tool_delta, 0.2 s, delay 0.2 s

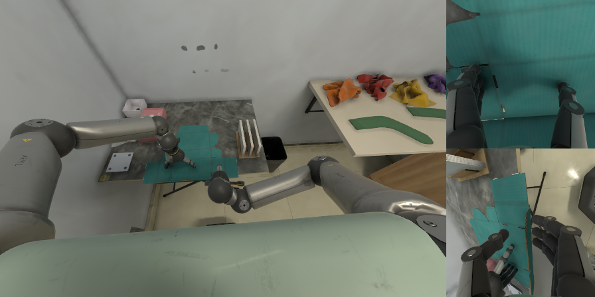R -16 660 267, -2 85 53, 3 53 -85, 40, tips 0 -30 145, 23 28 147, 0 28 147, -23 28 147. L -236 735 374, -1 100 2, 99 1 -11, 126, tips 0 76 145, 23 -74 147, 0 -74 147, -23 -74 147. Camera 752, 0 84 55, 100 0 0

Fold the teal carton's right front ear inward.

R514503520500496493500t500500500i500501500m500499500r500500500 L494499510499499501491t500489504i500503502m500506503r500513505
